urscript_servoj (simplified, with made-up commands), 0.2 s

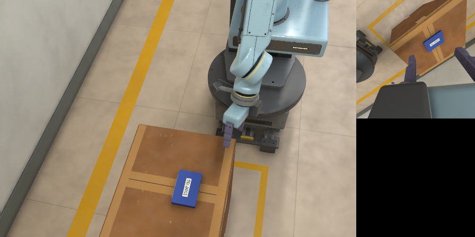R joints 0 37 -2 114 -9 13 -71, 581 -19 680, 30 -4 -95, 91 -30 30, 72. Torso joints 312. Camera 1130 11 1497, -54 -20 -82, -23 97 -8
servoj([0.0006, 0.6376, -0.0303, 1.9981, -0.1584, 0.2279, -1.2442])
rq_move(0)
set_torso([0.312])

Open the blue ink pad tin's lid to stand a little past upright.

servoj([0.0384, 0.7137, -0.0176, 1.9725, -0.1122, 0.0926, -1.0026])
set_torso([0.311])
